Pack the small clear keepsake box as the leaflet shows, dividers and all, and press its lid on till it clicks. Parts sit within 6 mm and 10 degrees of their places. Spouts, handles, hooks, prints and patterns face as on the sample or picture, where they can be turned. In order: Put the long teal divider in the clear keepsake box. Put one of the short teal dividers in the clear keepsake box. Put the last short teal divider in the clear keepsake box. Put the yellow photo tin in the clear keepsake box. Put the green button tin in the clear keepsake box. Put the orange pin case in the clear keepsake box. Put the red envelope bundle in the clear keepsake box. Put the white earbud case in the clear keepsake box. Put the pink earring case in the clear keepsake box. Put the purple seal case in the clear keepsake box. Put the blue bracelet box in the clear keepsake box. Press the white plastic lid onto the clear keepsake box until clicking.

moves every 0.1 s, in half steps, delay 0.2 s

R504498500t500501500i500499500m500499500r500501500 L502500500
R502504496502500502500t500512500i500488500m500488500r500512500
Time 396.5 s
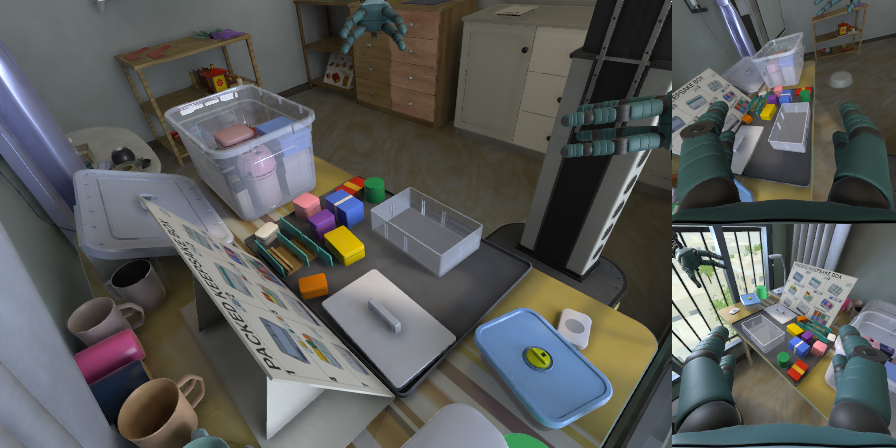C540 R515550469491532406400496508112t519434631i519566631m481566631r481434631e546463541 L577561362419528552559528576112t519566631i519434631m481434631r481566631e652532402

R497514490504502506500
R491530480511502511500t500511500i500489500m500489500r500511500
R484544471515504517500t500510499i500490499m500490499r500510499
R484546469517504517500t500511500i500490500m500490500r500510500
R486540473515504515500t500511500i500489500m500489500r500511500
R493526482511504511500t500512500i500489500m500489500r500511500
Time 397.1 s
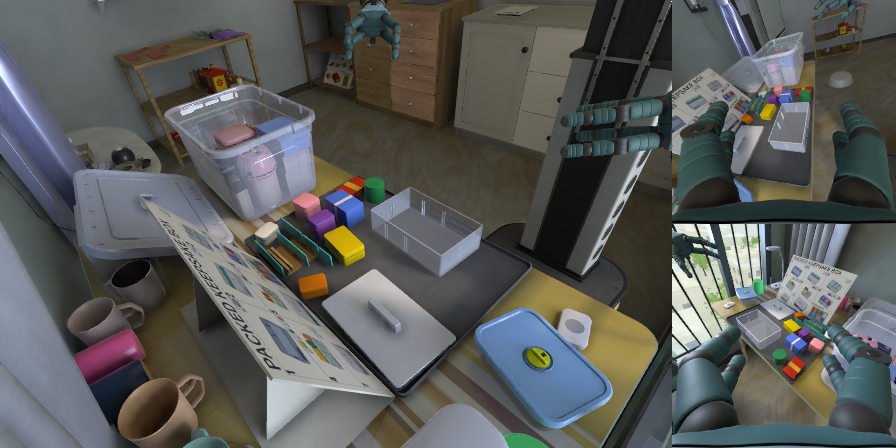C540 R513555466487537408401488509084t519450631i519551631m481551631r481449631e547469542 L577561362419528552559528576112t519566631i519434631m481434631r481566631e652532402

Rt500512500i500489500m500489500r500511500 L504498500
Rt500512500i500489500m500489500r500511500
Rt500512500i500489500m500489500r500511500
Rt500512500i500488500m500488500r500512500
Rt500512500i500488500m500488500r500512500
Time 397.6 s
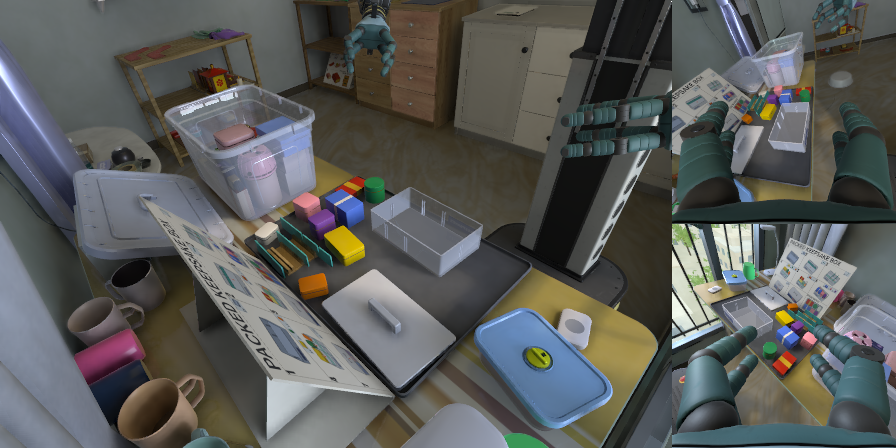C540 R511560463483541410402482510048t519470631i519534632m481534632r481466632e547472542 L577561362419528552559528576112t519566631i519434631m481434631r481566631e652532402

Rt500512500i500487500m500487500r500513500
Rt500506500i500487500m500487500r500513500
R504498500t500505500i500494500m500494500r500506500
Ri500494500m500494500r500506500
Rt500506499i500494498m500494498r500506498
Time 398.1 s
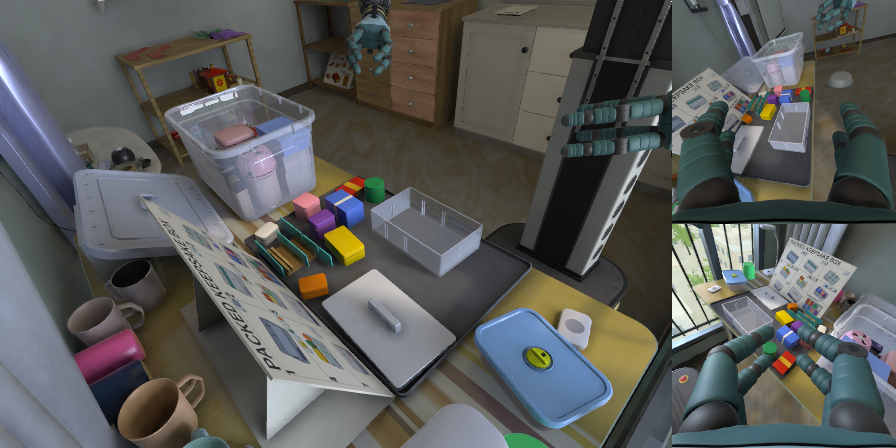C540 R511560463483541410402482510019t519484631i519519632m481519632r481481632e547472542 L577561362419528552559528576112t519566631i519434631m481434631r481566631e652532402

Rt500501499i500498499m500498499r500502499
Ri500499500m500499500r500501500
Rt500498500
hold
R502504496502500502500
R497514490506500506500
R491530478515502511500
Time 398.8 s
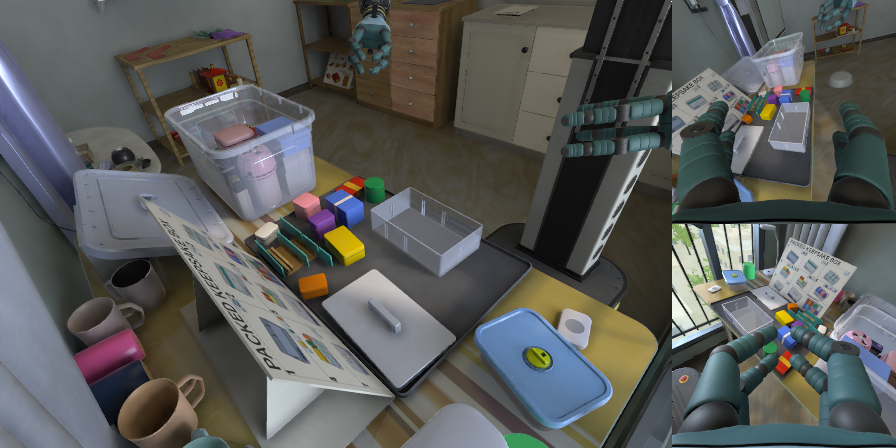C540 R511560463483541410402482510012t519486631i519515631m481515631r481485631e547472542 L577561362419528552559528576112t519566631i519434631m481434631r481566631e652532402

R482546465521504519500
R477562451529504522500
R475572439537504526500
R472578431546504528500
R474578423552502527500
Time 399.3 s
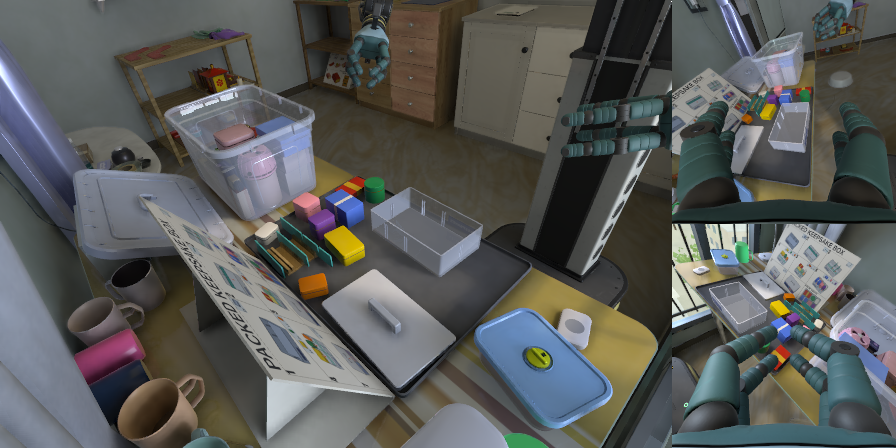C540 R508569457477551417405470509012t519486631i519515631m481515631r481486631e548483540 L577561362419528552559528576112t519566631i519434631m481434631r481566631e652532402

R479572417557498525500e513608443
R491562414563494519500e514610427
R507550413567490510500e517608413
R523532415568484502500e518600399
R540514418566480496500e518588389
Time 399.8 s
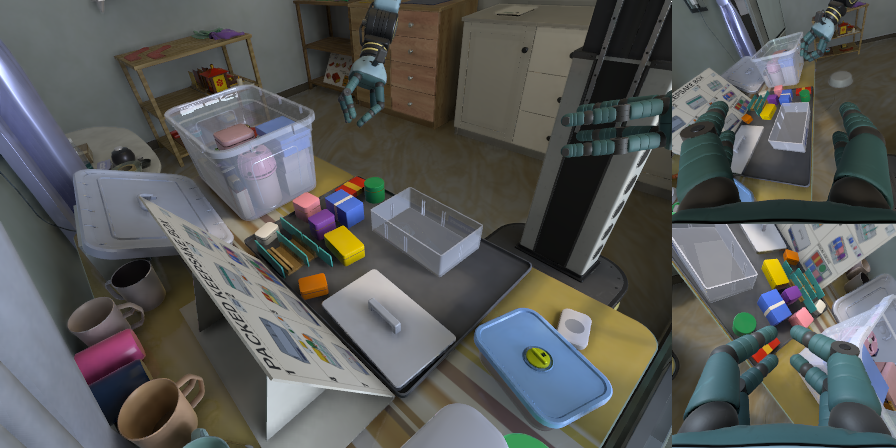C540 R502586441467574441412454492012t519486631i519514631m481514631r481486631e550505527 L577561362419528552559528576112t519566631i519434631m481434631r481566631e652532402

R556496423563474488500e518576383
R568482430559470483500e517562381
R575468438553468477500e518548385
R575458448545466475500e518534393
R572454458539468476500e517524405
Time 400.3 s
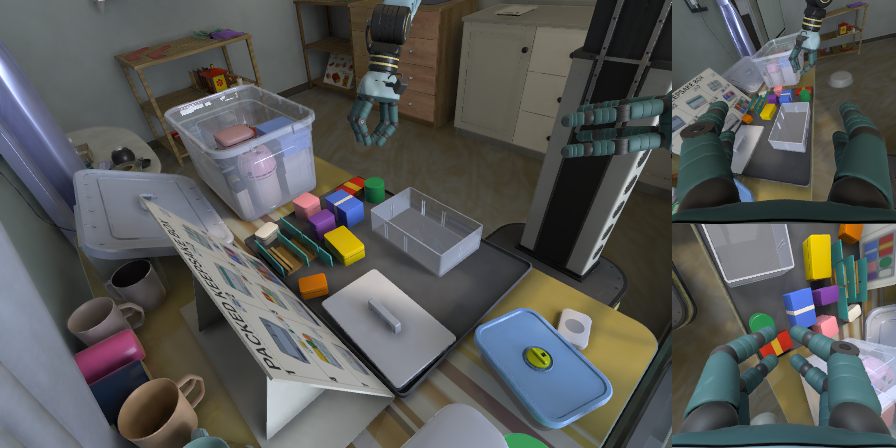C540 R513587423481596479415474455012t519486631i519514631m481514631r481486631e554521504 L577561362419528552559528576112t519566631i519434631m481434631r481566631e652532402

R564454468531472478500e516514421
R551462477523478483500e513508437
R533472488515486487500e508504460
R518486495
R508494500
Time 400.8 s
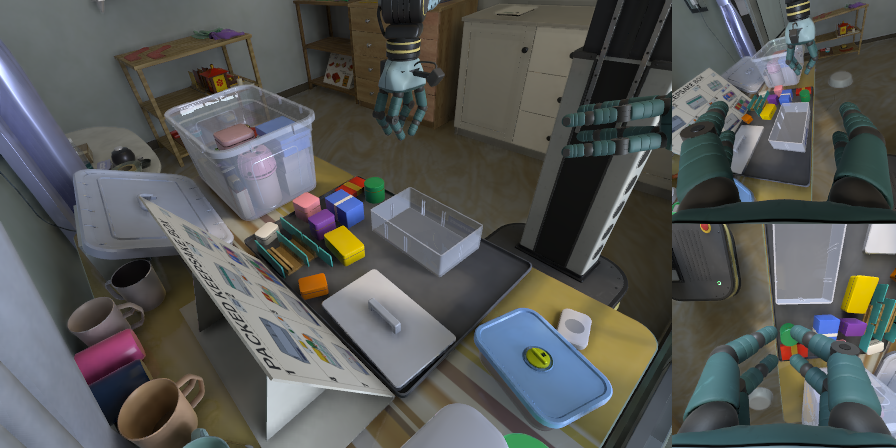C540 R525579417497600498423496436012t519486631i519514631m481514631r481486631e557524488 L577561362419528552559528576112t519566631i519434631m481434631r481566631e652532402

hold
hold
hold
Le519502489
Le535504482
hold
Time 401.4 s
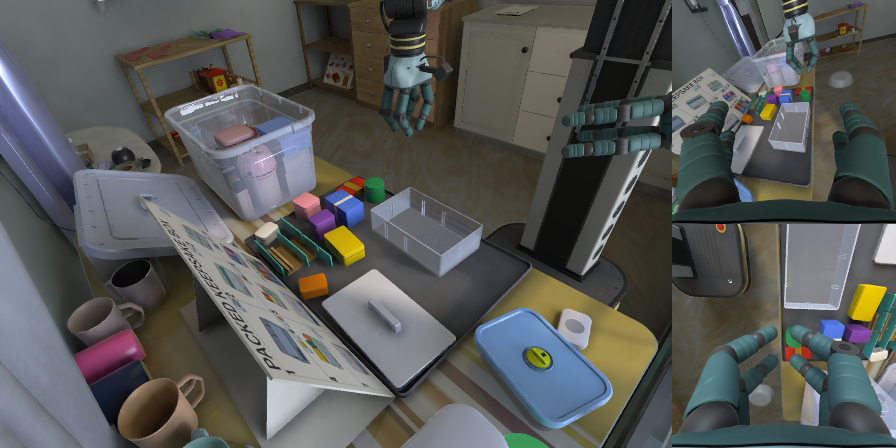C540 R527578417500600500424500435012t519486631i519514631m481514631r481486631e557524487 L577561362419528552559528576112t519566631i519434631m481434631r481566631e653532402

hold
hold
hold
B501500500
B506500500
